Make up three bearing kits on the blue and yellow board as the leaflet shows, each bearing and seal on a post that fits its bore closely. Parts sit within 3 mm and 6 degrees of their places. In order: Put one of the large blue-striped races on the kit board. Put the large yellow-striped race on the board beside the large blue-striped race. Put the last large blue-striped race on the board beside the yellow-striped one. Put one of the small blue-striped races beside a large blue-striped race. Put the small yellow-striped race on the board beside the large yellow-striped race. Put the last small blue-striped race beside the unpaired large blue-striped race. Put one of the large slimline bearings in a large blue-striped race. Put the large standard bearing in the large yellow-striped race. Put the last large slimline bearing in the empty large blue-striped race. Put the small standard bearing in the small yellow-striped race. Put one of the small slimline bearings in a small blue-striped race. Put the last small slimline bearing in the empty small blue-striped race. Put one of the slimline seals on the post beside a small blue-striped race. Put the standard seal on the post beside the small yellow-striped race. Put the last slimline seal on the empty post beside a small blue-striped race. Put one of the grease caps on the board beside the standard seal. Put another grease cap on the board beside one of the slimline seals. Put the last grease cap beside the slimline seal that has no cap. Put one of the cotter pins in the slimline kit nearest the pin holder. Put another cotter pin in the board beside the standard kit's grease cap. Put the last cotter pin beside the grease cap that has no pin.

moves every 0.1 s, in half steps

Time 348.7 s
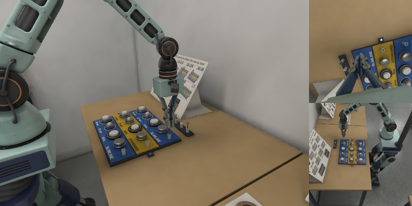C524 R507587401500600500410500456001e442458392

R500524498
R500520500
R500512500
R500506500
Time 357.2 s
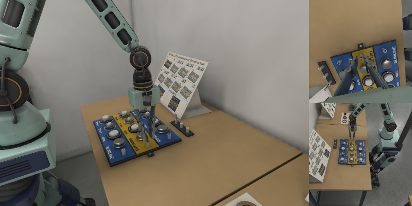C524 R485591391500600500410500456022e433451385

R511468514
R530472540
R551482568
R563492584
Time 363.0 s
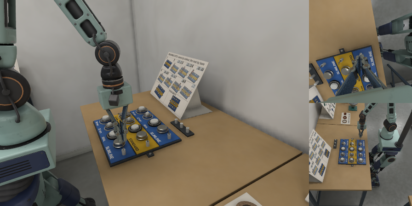C524 R464585379500600500410500456001e415442372

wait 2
R500504502
R500506502
R500510502
R500516500
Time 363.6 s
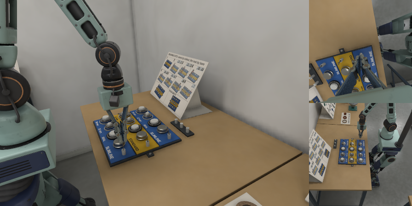C524 R464586380500600500410500456001e416443373

R500522500
R500524500
R500520500
R500512500
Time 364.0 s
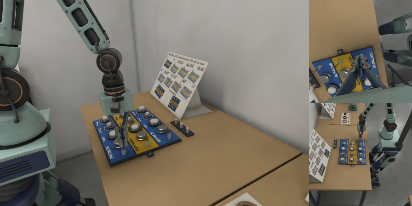C524 R464591380500600500410500456001e421444377

R500506500
hold
hold
R500502500500500500516
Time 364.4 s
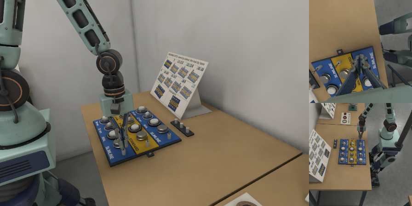C524 R464591380500600500410500456001e421445377

hold
hold
hold
hold
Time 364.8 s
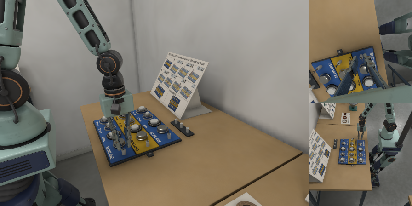C524 R464592380500600500410500456022e422445377

hold
R500490500
R500474500
R503452495
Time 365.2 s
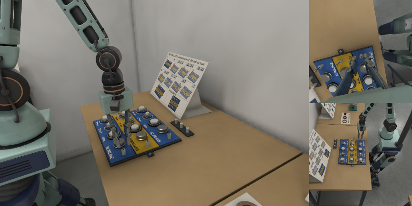C524 R464588380500600500410500456022e419444375

R505432488
R513422476500500500538
R518424463
R522430454
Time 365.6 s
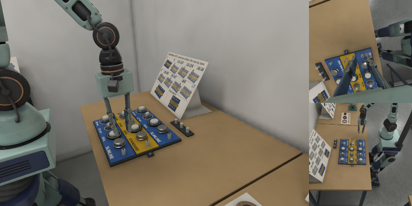C524 R467571374501600500410501456036e406440364

R524438447
R525452451
R518468465
R511482479
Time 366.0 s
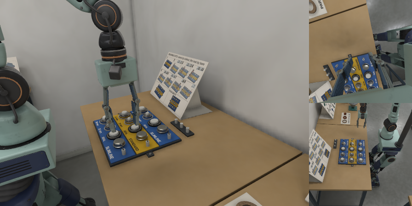C524 R471562365500600501410501456060e401440358

hold
hold
hold
hold
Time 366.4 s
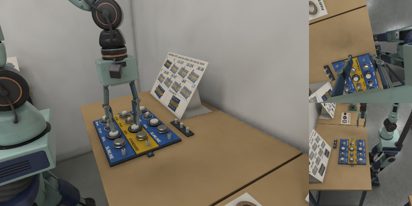C524 R472561364500600500410500456060e401440358

hold
hold
hold
hold
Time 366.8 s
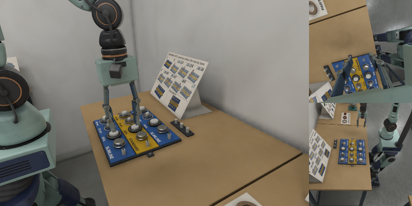C524 R472561364500600500410500456060e401440358

hold
hold
hold
hold
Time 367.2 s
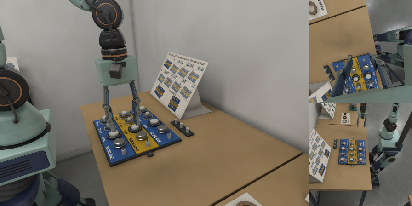C524 R472561364500600500410500456060e401440358

done
